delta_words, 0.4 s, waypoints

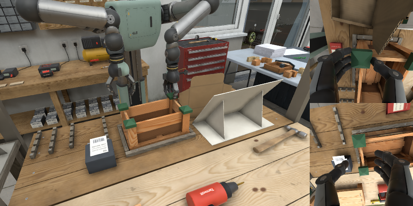R -171 372 740, 1 100 0, 96 -1 29, 64, tips 0 -41 145, 23 40 146, 0 41 147, -23 40 146. L 81 466 875, 1 100 0, 35 0 -94, 44, tips 0 31 145, 23 -31 146, 0 -31 146, -23 -31 146. Base. Camera 1498, -2 51 86, 100 4 0

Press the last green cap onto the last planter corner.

R right 0 tipaway 0 open 1t500500500i500500500m500500500r500500500 L down 6 tipaway 0 close 15t500478493i500514497m500514497r500514497 B500500500
